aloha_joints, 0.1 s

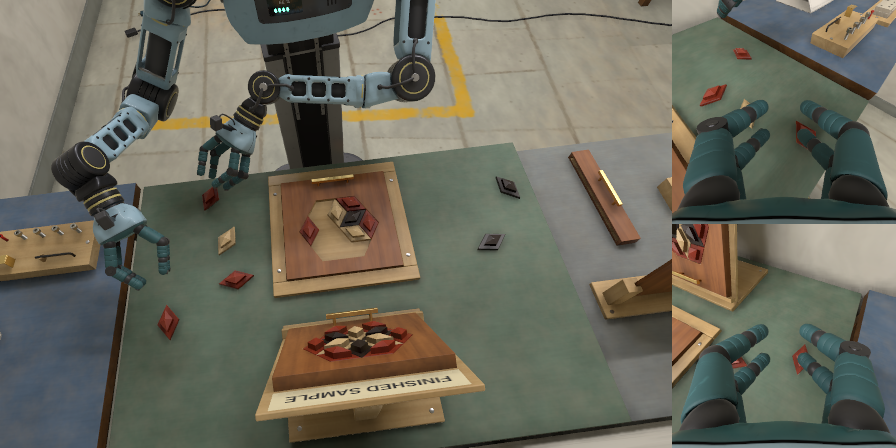R joints 1 28 24 106 57 -69 57, 545 -395 970, 77 29 -57, 35 -94 0, 32, tips 19 -24 131, 19 24 131, -19 24 131, -19 -24 131. L joints 45 -5 -94 99 0 -60 148, 324 -270 926, 48 -69 -54, -82 -57 -1, 32, tips 19 24 131, 19 -24 131, -19 -24 131, -19 24 132. Torso joints 735. Base. Camera 910 -106 1653, -48 8 -87, 23 97 -4
[0.791, -0.083, -1.643, 1.720, -0.002, -1.042, 2.576, 0.29, 0.019, 0.024, 0.131, 0.019, -0.024, 0.131, -0.019, -0.024, 0.131, -0.019, 0.024, 0.132, 0.021, 0.482, 0.416, 1.844, 1.001, -1.205, 0.991, 0.28, 0.019, -0.024, 0.131, 0.019, 0.024, 0.131, -0.019, 0.024, 0.131, -0.019, -0.024, 0.131, 0.735, 0.000, 0.000, 0.000]

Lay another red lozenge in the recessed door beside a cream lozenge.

[0.756, -0.220, -1.701, 1.534, -0.043, -0.978, 2.618, 0.28, 0.019, 0.024, 0.131, 0.019, -0.024, 0.131, -0.019, -0.025, 0.131, -0.019, 0.024, 0.132, 0.030, 0.499, 0.435, 1.811, 1.023, -1.209, 0.970, 0.28, 0.019, -0.024, 0.131, 0.019, 0.024, 0.131, -0.019, 0.024, 0.131, -0.019, -0.025, 0.131, 0.735, 0.000, 0.000, 0.000]
